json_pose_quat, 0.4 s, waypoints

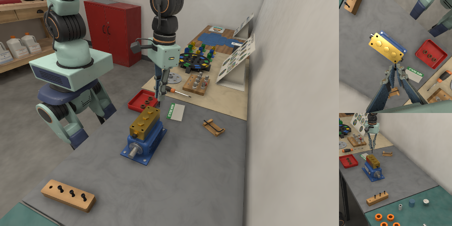R 466 -56 207, 0 0 -100, -80 60 0, 8. Base. Camera 651 -516 541, -22 73 -64, 92 37 10
{"arm": {"position": [0.466, -0.056, 0.207], "rotation": [0.001, 0.447, -0.894, -0.002], "gripper": 0.008}, "base": [0.000, 0.000, 0.000]}

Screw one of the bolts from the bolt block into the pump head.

{"arm": {"position": [0.461, -0.061, 0.200], "rotation": [0.000, 0.448, -0.894, -0.002], "gripper": 0.006}}
